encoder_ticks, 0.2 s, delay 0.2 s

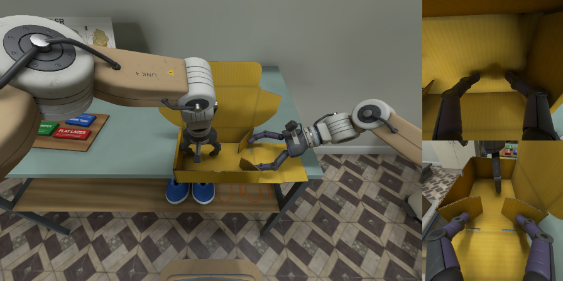R joints 55 37 -55 70 -65 27 113, 443 -135 44, 1 88 -47, 100 -1 0, 84, tips 0 -51 145, 0 50 147. L joints 101 -13 -121 66 -60 11 82, 461 27 20, 18 0 -98, 1 100 0, 46, tips 0 31 147, 0 -31 147. Torso joints 451. Base. Head 0 50. Camera 101 -4 516, 64 0 -77, 0 -100 0
2679,2472,1418,2844,1305,2358,3334,84,0,-51,145,0,50,147,3199,1905,668,2800,1360,2170,2976,46,0,31,147,0,-31,147,451,0,0,2048,2047,2617

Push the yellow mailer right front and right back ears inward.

2665,2422,1428,2864,1331,2301,3372,88,0,-52,145,0,53,147,3185,1908,661,2796,1369,2168,2969,42,0,30,147,0,-27,147,450,0,0,2048,2047,2617
